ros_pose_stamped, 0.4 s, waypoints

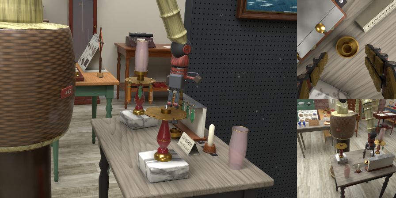R 451 448 97, 0 1 -100, -13 -99 -1, 76. Base. Camera 683 -865 524, -25 93 -26, 96 27 6
pose: {position: {x: 0.4505, y: 0.4484, z: 0.0966}, orientation: {x: -0.998, y: 0.064, z: -0.001, w: 0.003}}
gripper: {position: 0.0758}
base: {forward: 0.0000, left: 0.0000, turn_left: 0.000}

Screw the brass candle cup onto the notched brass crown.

pose: {position: {x: 0.4514, y: 0.4456, z: 0.0338}, orientation: {x: -0.998, y: 0.060, z: -0.001, w: 0.002}}
gripper: {position: 0.0598}
base: {forward: 0.0002, left: -0.0001, turn_left: 0.000}
